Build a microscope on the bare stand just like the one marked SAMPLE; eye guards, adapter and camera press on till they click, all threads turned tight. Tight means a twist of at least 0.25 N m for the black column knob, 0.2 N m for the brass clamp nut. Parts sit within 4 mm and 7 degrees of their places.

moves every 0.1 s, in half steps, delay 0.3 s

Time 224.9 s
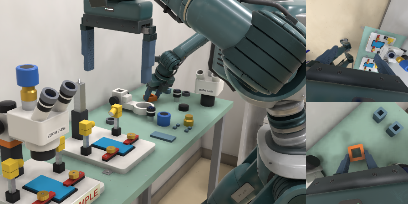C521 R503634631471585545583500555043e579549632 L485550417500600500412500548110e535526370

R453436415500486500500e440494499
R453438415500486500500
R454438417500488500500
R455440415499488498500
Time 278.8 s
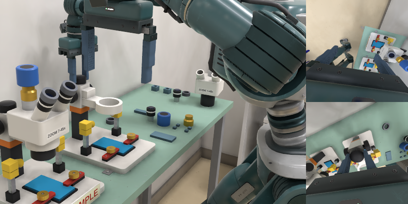C521 R448589529499600500576500565039e505524578 L485550417500600500412500548110e535526370

R498502501500618500500
R498502501500618500500
R498502501500592500500
R500502503500546500500
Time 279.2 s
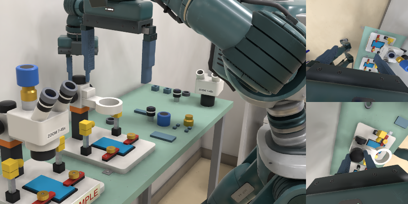C521 R448589529499600500599501487039e506521576 L485550417500600500412500548110e535526370

hold
hold
R501502502500500500510
hold
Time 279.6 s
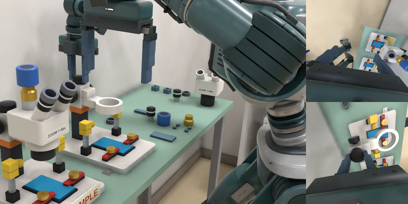C521 R448589529499600500585501448039e506519575 L485550417500600500412500548110e535526370

R500500500
hold
R499500498500492500500
R500500500500454500500
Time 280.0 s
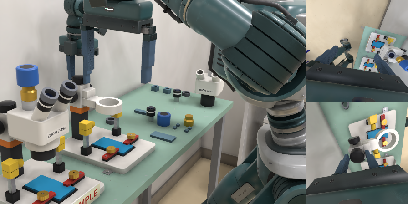C521 R448589530499600501585501448049e506519575 L485550417500600500412500548110e535526370

R500500500500410500500
R500500500500390500500
R500500500500386500500
R500500500500384500500
